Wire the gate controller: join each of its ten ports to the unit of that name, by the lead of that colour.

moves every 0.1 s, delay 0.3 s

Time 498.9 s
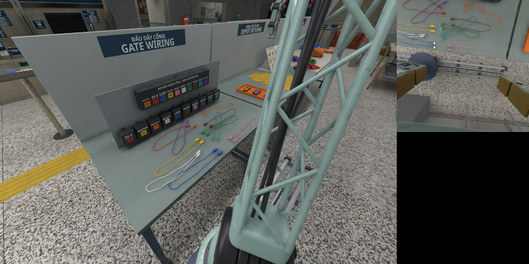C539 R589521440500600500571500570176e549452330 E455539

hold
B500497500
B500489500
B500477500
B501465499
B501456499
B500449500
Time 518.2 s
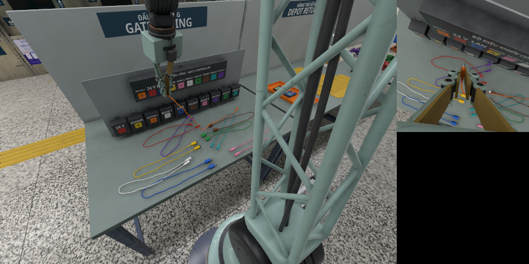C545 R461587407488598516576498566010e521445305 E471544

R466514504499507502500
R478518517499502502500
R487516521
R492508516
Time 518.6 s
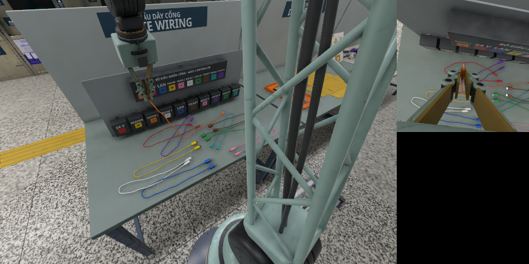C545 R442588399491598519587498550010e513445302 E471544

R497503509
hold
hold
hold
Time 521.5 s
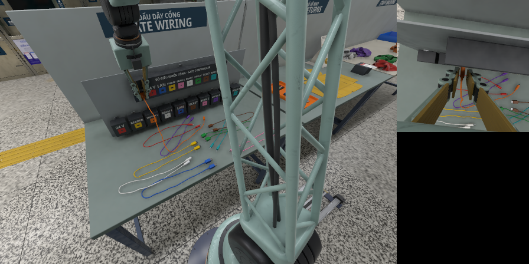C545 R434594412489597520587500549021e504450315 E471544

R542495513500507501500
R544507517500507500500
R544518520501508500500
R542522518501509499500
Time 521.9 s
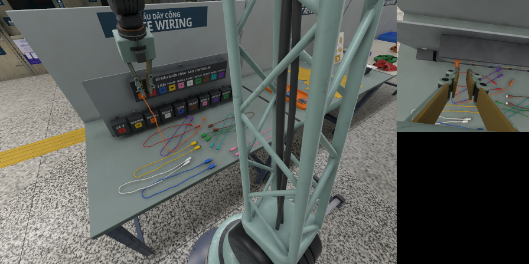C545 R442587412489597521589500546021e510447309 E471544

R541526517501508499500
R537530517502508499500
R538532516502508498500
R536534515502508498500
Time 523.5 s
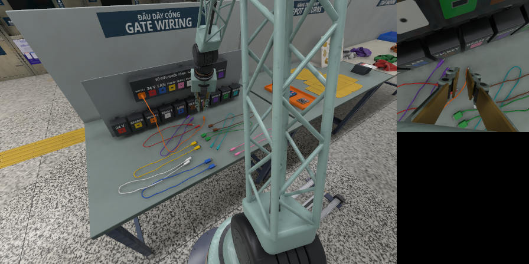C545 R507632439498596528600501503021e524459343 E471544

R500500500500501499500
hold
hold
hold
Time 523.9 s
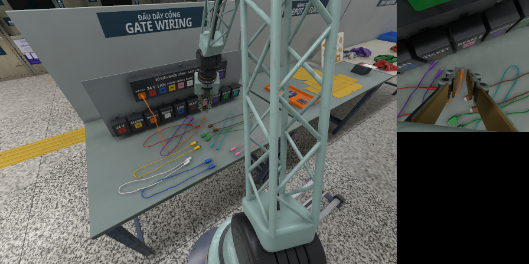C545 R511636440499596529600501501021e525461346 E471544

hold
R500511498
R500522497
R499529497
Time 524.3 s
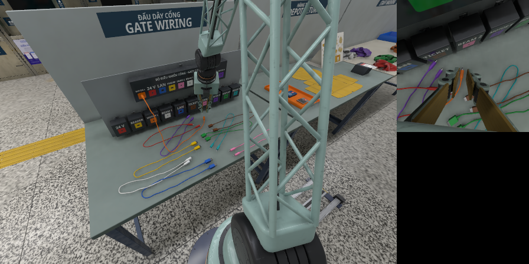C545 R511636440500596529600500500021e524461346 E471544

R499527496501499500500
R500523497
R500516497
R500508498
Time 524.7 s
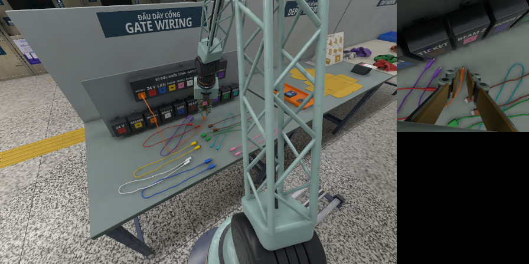C545 R510644439500596529600500500021e523464352 E471544

hold
hold
R500501500500500500480
hold
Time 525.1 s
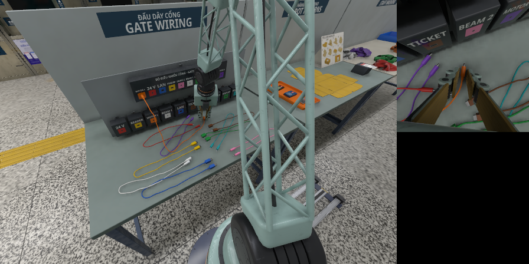C545 R510651438500596530600500501021e522467357 E471544

hold
hold
hold
hold
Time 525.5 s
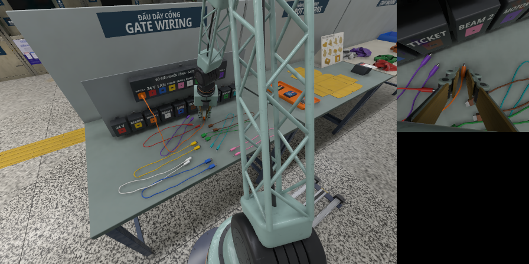C545 R510651438500595530600500501020e522467357 E471544

hold
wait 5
R500490501
R500478501
R500464499499499500500
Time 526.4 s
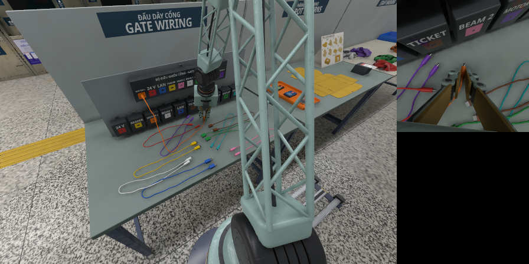C545 R510651438500596530600500501010e522467357 E471544

R500456500499497500500
R498450498499494500500
R495450498500492500500
R487453494500491500500
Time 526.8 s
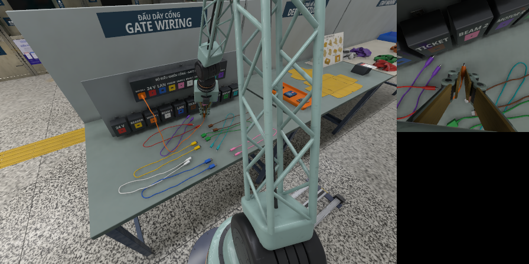C545 R510643438500595530600500501010e524463350 E471544

R477458488500490500500
R466469482500490500500
R458481478499490501500
R454493476499491501500
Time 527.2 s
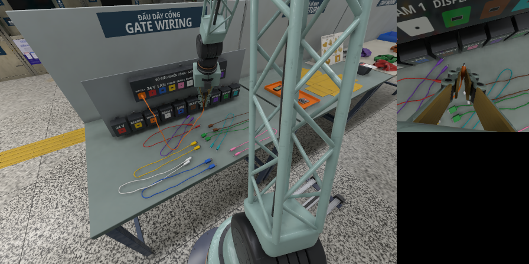C545 R508621437496596529599500512010e527454333 E471544

R453499475499491501500
R453502474499491501500
R453504474499492502500
R453507474499492502500
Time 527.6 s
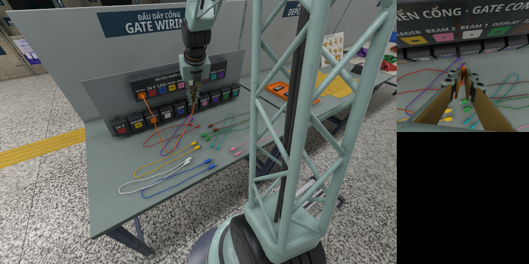C545 R491611428494596529597499526010e523450322 E471544

R454510475499492502500
R455515475498491502500
R457521477498491502500
R460530482499493502500
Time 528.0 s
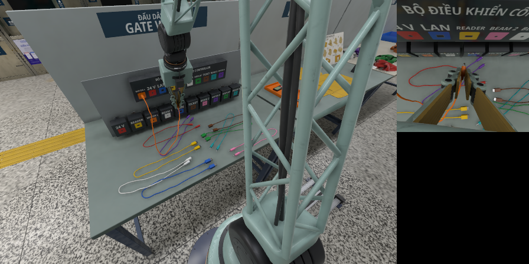C545 R471612417491595528593498537010e516449317 E471544

R465537487499495502500
R472538494
R480534501
R486525505
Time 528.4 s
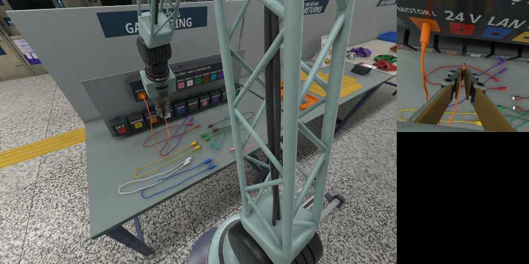C545 R452621408487596526588499547010e506452320 E471544

R490517507
R495508504
hold
hold
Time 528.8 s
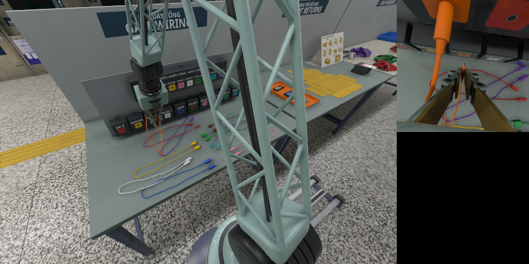C545 R443635408486596525587500549010e496458329 E471544

hold
hold
hold
R499500503500499500500
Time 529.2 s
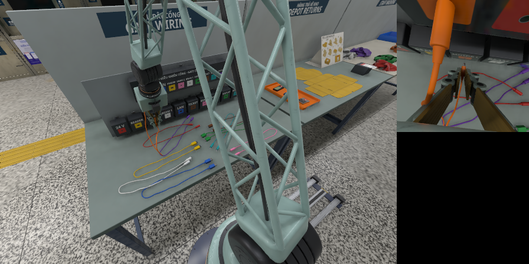C545 R442637409485596525587501549010e494460332 E471544

R497500505500498500500
R496500506
R497500506
R497500506
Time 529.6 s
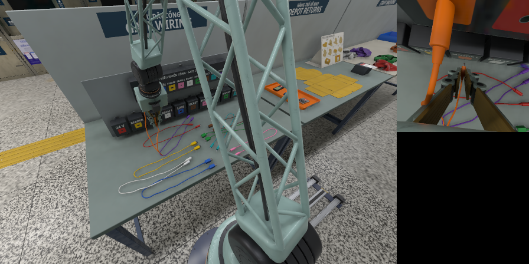C545 R442637409485596525587501550010e494460332 E471544

R497500505
R497500505500500500500
R497499506501500500500
R496499507
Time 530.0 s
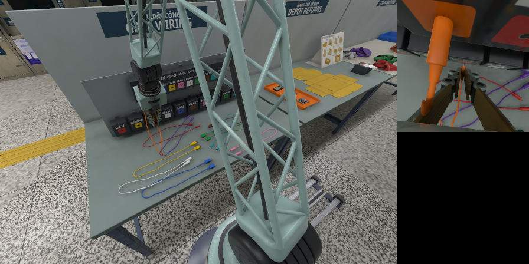C545 R440637412485596525586500551010e493461333 E471544

R496499508
R495499509
R494500510502500502500
R495500508
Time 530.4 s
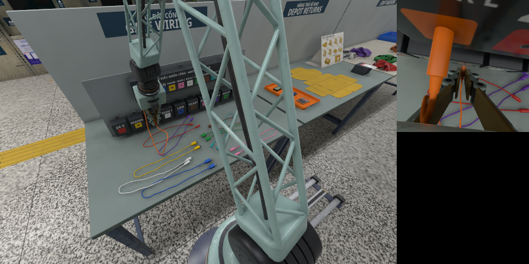C545 R439637413486596525586500551010e492461334 E471544

hold
hold
hold
hold
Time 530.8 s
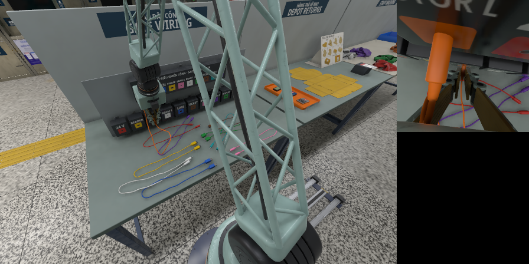C545 R439637414485595526586500551010e492462335 E471544

hold
R498499504
R499499501501500501510
R500499501
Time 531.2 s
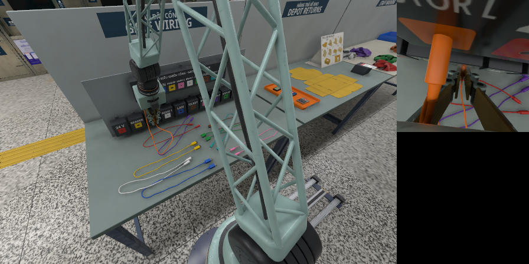C545 R439637414485595526586500551010e492462335 E471544

hold
hold
R500499499
R502491495
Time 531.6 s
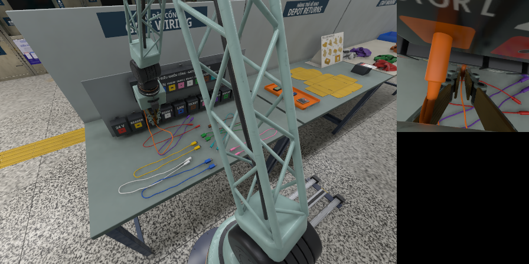C545 R439637414484595527586500551018e493461334 E471544

R505481491
R508468487
R509460484
R510454482
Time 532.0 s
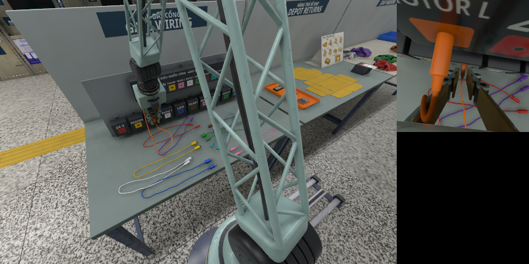C545 R440634413484595527586500551021e494460333 E471544

R510453483
R510452482
R510453483
R514454489499501500500
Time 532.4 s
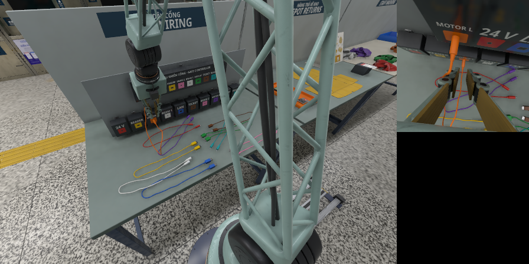C545 R444616406484595527586500551021e503452318 E471544

R519457498499503500500
R526470514499504500500
R530488530500506499500
R529508538500507499500
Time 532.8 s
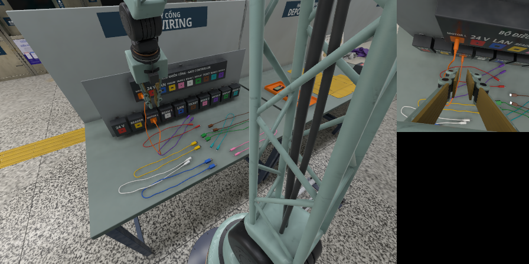C545 R449596400484595528587500550021e516445301 E471544

R526523537500508499500
R523535533501508499500
R520542527502508499500
R517545522503507499500
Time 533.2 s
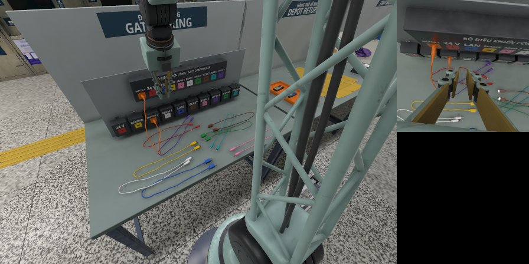C545 R461593412485595528590501543021e520444302 E471544

R515547520502507499500
R514548519502507499500
R513546519502507500500
R513542516502506500500
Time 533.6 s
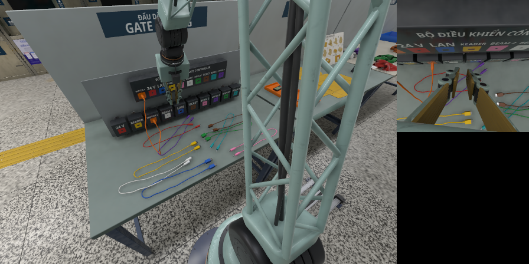C545 R470611423489595530594501533021e516449318 E471544

R512535513502505499500
R508526510501504499500
R505518508501503500500
R503509504
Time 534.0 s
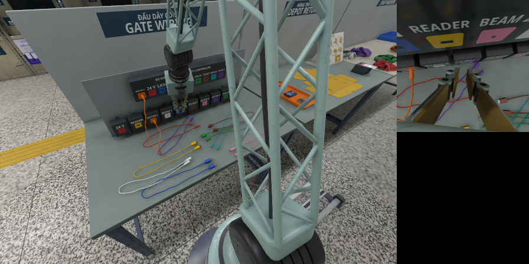C545 R475629430491594532597501524021e511456334 E471544

hold
hold
hold
R500504500500504499500
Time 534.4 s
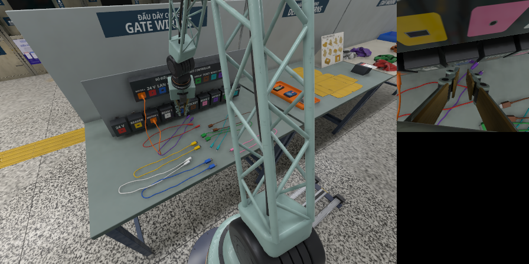C545 R477636433492594533598501521021e510460341 E471544

R500507499500509499500
R500511499500512500500
R500512498500513500500
R500517499500513500500
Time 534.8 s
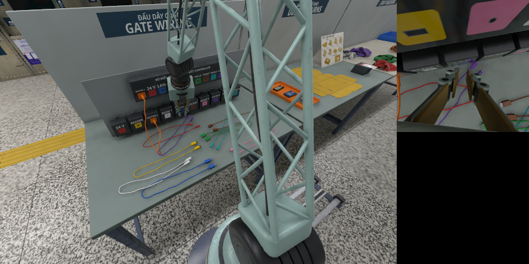C545 R477637433494594534599500517021e509461342 E471544

R500523499500512500500
R500525499500508500500
R499521499
R500513499501501500500
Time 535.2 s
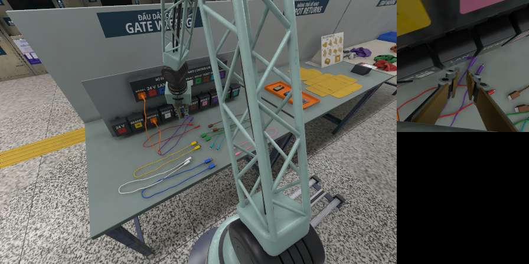C545 R477643432501594534600500498021e504464345 E471544

R500506500
hold
R500501501499500500479
hold
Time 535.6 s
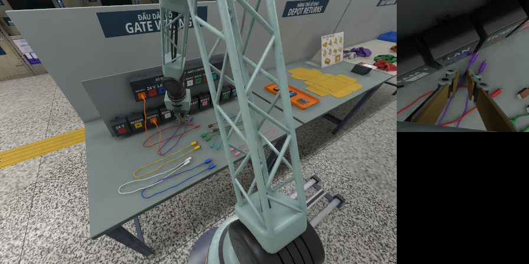C545 R477651432503594534600500492021e500469351 E471544

hold
R500501501501500500500
hold
hold
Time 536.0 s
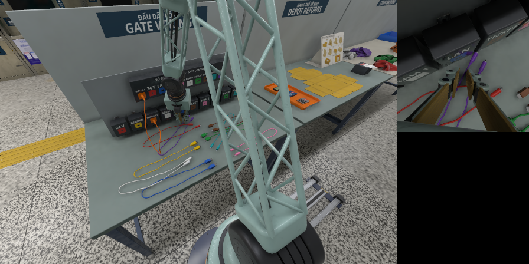C545 R477651432503594533600500492014e500469351 E471544

hold
hold
hold
hold
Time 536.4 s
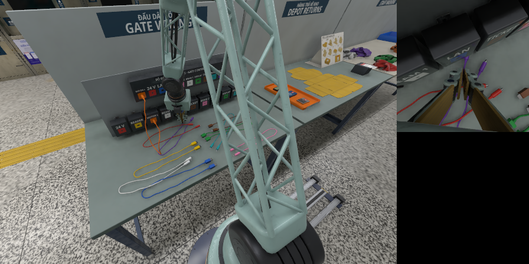C545 R477651432503594534600500492003e499469351 E471544

R502493500
R507485500500499500500
R518483499500495500500
R529487500500492500500
R533492500500490500500
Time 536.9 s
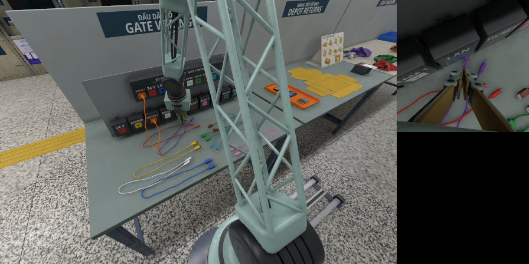C545 R477650432503594534600500492003e500468350 E471544

R531497500499490500500
R529500500499491499500
R523500500500494499500
R515498500500496499500
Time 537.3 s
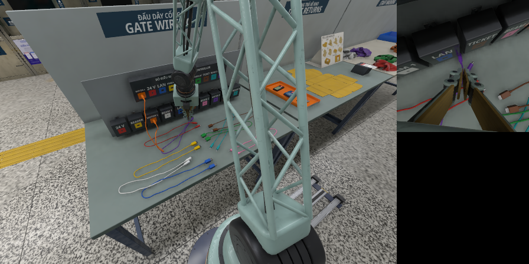C545 R488644432498594535600500503003e510463347 E471544

R511498501500496498500
R510499501499496499500
R510499500500497500500
R511500500500497500500
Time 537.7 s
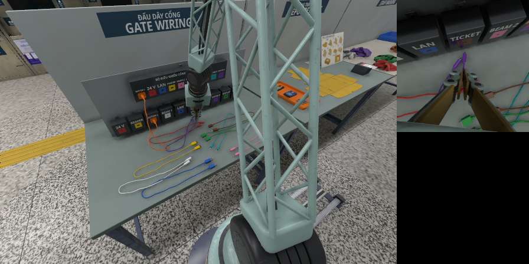C545 R498644432495594534599500514003e518462347 E471544

R511500501500496500500
R511500500499496500500
R509501500
R508503500500498501500
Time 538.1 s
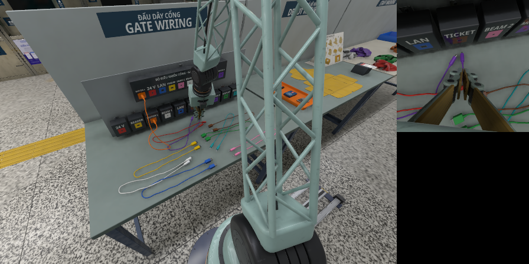C545 R502644432494594534598499519003e521462348 E471544

R507505500500498500500
R507505500500498500500
R507505500500498500500
R508505500500498501500
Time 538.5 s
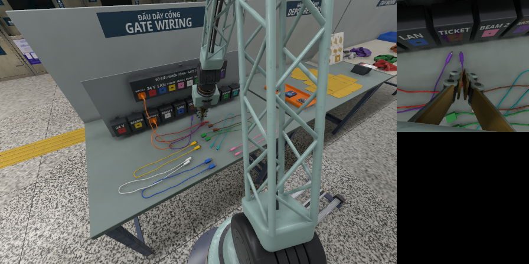C545 R506645432493594533597499523003e524462348 E471544

R506506500500498501500
R504507500
R502507500
R502507500
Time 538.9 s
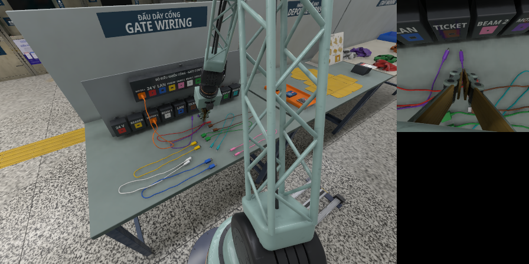C545 R509647432493594533597499525003e525463350 E471544

R502507500
hold
hold
hold
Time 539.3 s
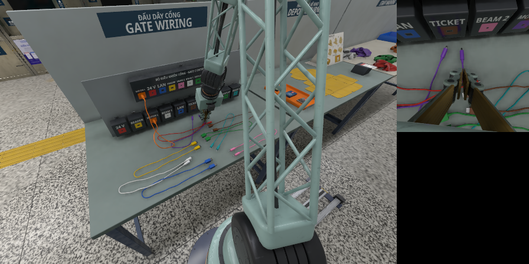C545 R510649432492594533597499526003e526464352 E471544

hold
hold
R500501501500500500500
hold
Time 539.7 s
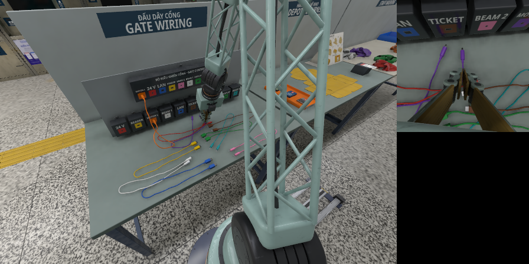C545 R511649431492594533596499526003e526464352 E471544

R499501501
hold
hold
hold
